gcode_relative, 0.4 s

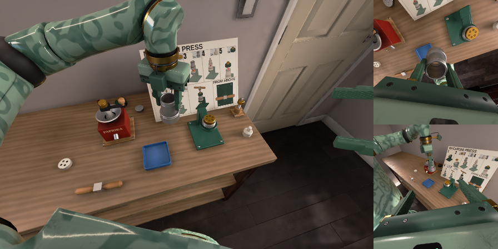R 363 -222 1183, 28 90 -34, 96 -26 9, 110. L 433 126 1084, 0 1 -100, -15 -99 -1, 46. Base. Camera 135 14 1382, 61 12 -78, 19 -98 0

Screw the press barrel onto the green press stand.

T2 G91 G1 X22.9 Y-77.0 Z-25.8 A0.0 B0.0 C-14.4 S32.2
